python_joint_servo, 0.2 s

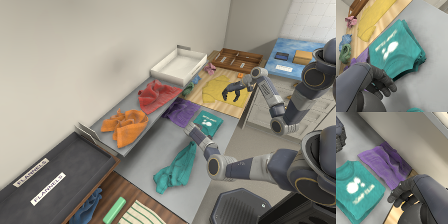R joints 35 7 10 103 28 -87 -51, 402 -380 233, 1 0 -100, 99 17 0, 40, tips 15 19 124, 21 74 125, 4 74 125, -13 75 122, -28 77 109. L joints -14 42 -46 30 68 -41 -74, 512 -113 72, 14 1 -99, -7 100 0, 35, tips 15 -22 124, 21 -72 125, 4 -72 125, -13 -72 122, -28 -74 109. Torso joints 796. Base. Camera 250 497 978, 43 -56 -71, -84 -54 -8
right.servo_j([0.608, 0.127, 0.176, 1.804, 0.497, -1.523, -0.882])
right.gripper.move(0.040)
right.move_thumb(0.015, 0.019, 0.124)
right.move_index(0.021, 0.074, 0.125)
right.move_middle(0.004, 0.074, 0.125)
right.move_ring(-0.013, 0.075, 0.122)
right.move_little(-0.028, 0.077, 0.109)
left.servo_j([-0.239, 0.737, -0.806, 0.531, 1.181, -0.707, -1.289])
left.gripper.move(0.035)
left.move_thumb(0.015, -0.022, 0.124)
left.move_index(0.021, -0.072, 0.125)
left.move_middle(0.004, -0.072, 0.125)
left.move_ring(-0.013, -0.072, 0.122)
left.move_little(-0.028, -0.074, 0.109)
torso.move(0.796)
base.move(0.000, 0.000, 0.000)

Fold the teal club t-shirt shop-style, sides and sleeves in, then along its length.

right.move_ring(-0.013, 0.076, 0.122)
right.move_little(-0.027, 0.077, 0.109)
left.servo_j([-0.185, 0.747, -0.887, 0.637, 1.146, -0.745, -1.172])
left.move_thumb(0.015, -0.021, 0.124)
left.move_ring(-0.013, -0.072, 0.121)
left.move_little(-0.028, -0.075, 0.109)
